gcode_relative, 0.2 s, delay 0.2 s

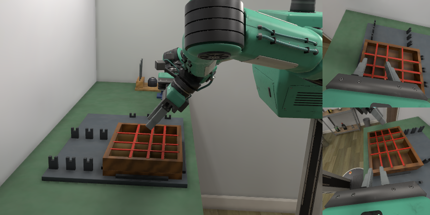R 426 -115 144, 3 77 -64, 100 -4 0, 21. L 493 140 162, 62 -2 -79, -3 -100 0, 55. Base. Camera 476 1137 510, -1 -96 -29, -100 0 4

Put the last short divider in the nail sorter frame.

M2
